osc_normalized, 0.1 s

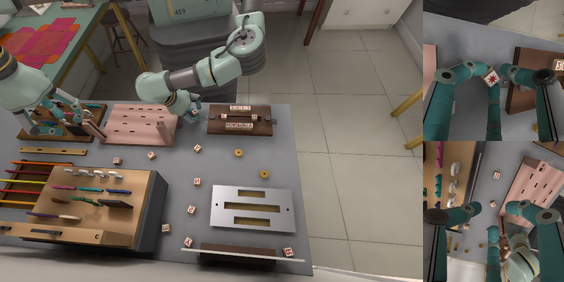R 480 -361 280, 0 0 -100, -90 43 0, 38, tips 0 -27 146, 24 13 147, -23 13 147. L 323 -61 31, -22 45 -87, -38 78 50, 24, tips 0 19 145, 18 -8 146, -19 -10 146. Base. Camera 812 -42 640, -49 3 -87, 18 98 -7

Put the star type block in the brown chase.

[0.000, 0.000, 0.000, 0.000, 0.000, 0.000, 0.46, 0.000, 0.000, 0.000, 0.000, 0.000, 0.000, 0.000, 0.000, 0.000, 0.010, -0.020, 0.048, 0.000, 0.000, 0.000, 0.87, 0.000, 0.000, 0.000, 0.000, 0.000, 0.000, 0.000, 0.000, 0.000, 0.000, 0.000, 0.000]
